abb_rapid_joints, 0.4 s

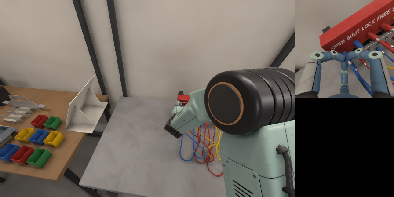R joints -21 31 121 47 -51 124, 602 86 1030, 88 -25 -39, -47 -49 -74, 11, tips 0 -9 129, 14 8 132, -14 7 131. Torso joints 305. Base. Camera 53 222 1565, 75 11 -66, 14 -99 0
MoveAbsJ [-20.7,30.9,120.7,46.6,-50.8,123.7], vmax, fine, tool0;
g_MoveTo 10.8;
Set_thumb [0.0,-8.7,129.2];
Set_index [14.2,7.8,131.8];
Set_middle [-13.8,6.6,131.5];
Set_torso [304.6];
Set_base [0.0,0.0,0.0];

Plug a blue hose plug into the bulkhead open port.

MoveAbsJ [-19.5,32.5,121.4,39.2,-54.7,129.5], vmax, fine, tool0;
g_MoveTo 0.1;
Set_thumb [0.0,-10.1,130.8];
Set_index [-3.6,0.3,117.6];
Set_middle [5.4,4.5,117.3];
Set_base [0.1,-0.1,0.0];
